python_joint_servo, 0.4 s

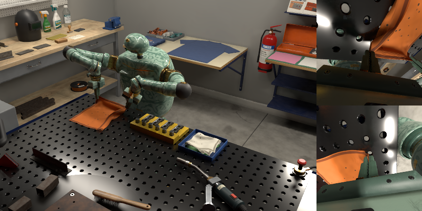R joints 132 51 -102 139 -105 97 -34, 385 -173 58, 4 5 -100, -100 0 -5, 2. L joints 122 46 -97 137 123 -70 121, 372 68 55, -4 -44 -90, 23 -88 42, 3. Torso joints 175. Base. Camera 1786 1235 1026, -74 -49 -47, -56 83 1
right.servo_j([2.307, 0.898, -1.778, 2.421, -1.833, 1.685, -0.600])
right.gripper.move(0.002)
left.servo_j([2.131, 0.809, -1.687, 2.396, 2.140, -1.214, 2.113])
left.gripper.move(0.003)
torso.move(0.175)
base.move(0.000, 0.000, 0.000)

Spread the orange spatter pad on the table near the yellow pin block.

right.servo_j([2.300, 0.896, -1.778, 2.425, -1.832, 1.683, -0.593])
right.gripper.move(0.000)
left.servo_j([2.126, 0.801, -1.688, 2.400, 2.133, -1.225, 2.089])
left.gripper.move(0.000)
